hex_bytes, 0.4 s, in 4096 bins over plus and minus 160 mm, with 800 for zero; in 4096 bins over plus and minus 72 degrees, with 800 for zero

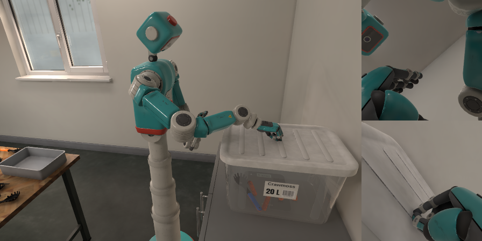R 317 413 705, 43 90 -10, 88 -44 -20, 0, tips 10 33 79, 10 41 83, 4 29 49, -6 26 44, -14 26 39. L 89 384 811, 76 -39 -52, 41 91 -8, 63, tips 10 7 81, 13 -69 82, 3 -69 83, -8 -70 80, -18 -68 68. Camera 681, -2 41 91, 100 5 0

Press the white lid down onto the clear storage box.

7FE7DD82E80080080096380F7A47F18008008008008008008008008008008008008007F87F5800800800015800800800800800800800800800800800800800800800
